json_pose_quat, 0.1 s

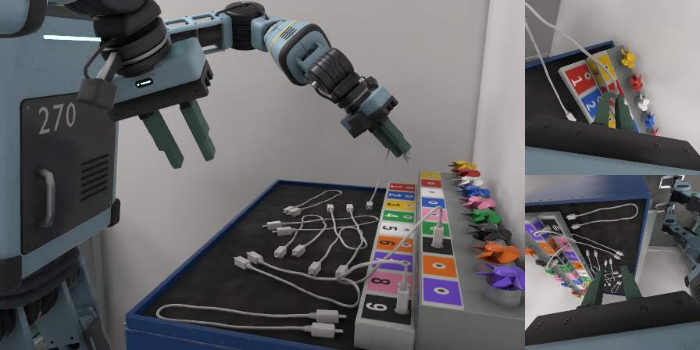R 362 -196 197, 23 44 -87, -96 -5 -27, 30. L 616 291 125, 70 2 -72, 57 -62 53, 11. Base. Camera 575 -730 310, -22 94 -24, 97 23 0
{"right": {"position": [0.362, -0.196, 0.197], "rotation": [0.249, -0.721, 0.643, 0.066], "gripper": 0.030}, "left": {"position": [0.616, 0.291, 0.125], "rotation": [0.153, 0.833, 0.406, 0.344], "gripper": 0.011}, "base": [0.000, 0.000, 0.000]}

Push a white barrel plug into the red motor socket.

{"right": {"rotation": [0.248, -0.721, 0.643, 0.066]}, "left": {"position": [0.634, 0.281, 0.125], "rotation": [0.097, 0.896, 0.232, 0.367], "gripper": 0.000}}
